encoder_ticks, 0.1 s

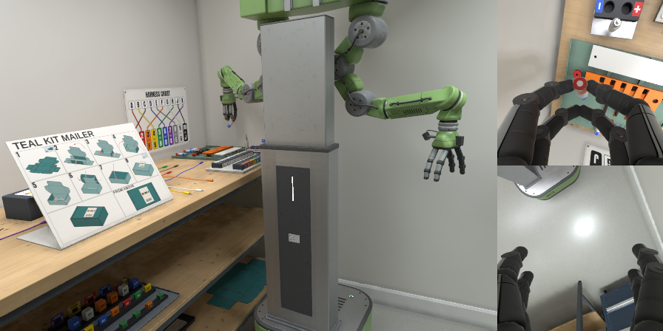R joints 98 -46 68 76 138 122 67, 40 -478 37, 0 0 -100, 89 -46 0, 126, tips 18 -74 147, 18 74 147, -18 74 147, -18 -74 147. L joints 63 5 61 51 59 -137 8, 341 636 190, 18 8 -98, -94 -27 -19, 11, tips 19 13 145, 18 -14 146, -18 -4 145, -18 5 145. Torso joints 812. Base. Camera -1335 -569 370, 82 54 -22, 54 -84 -5
3165,1529,2823,2912,3617,3436,2815,126,18,-74,147,18,74,147,-18,74,147,-18,-74,147,2762,2101,2743,2624,2724,487,2141,11,19,13,145,18,-14,146,-18,-4,145,-18,5,145,812,0,0,2048

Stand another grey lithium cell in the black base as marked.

3165,1534,2814,2909,3622,3427,2820,126,18,-74,147,18,74,147,-18,74,147,-18,-74,147,2783,2038,2824,2578,2888,387,2271,0,19,-15,128,18,26,120,-18,33,116,-18,-32,117,817,0,0,2048
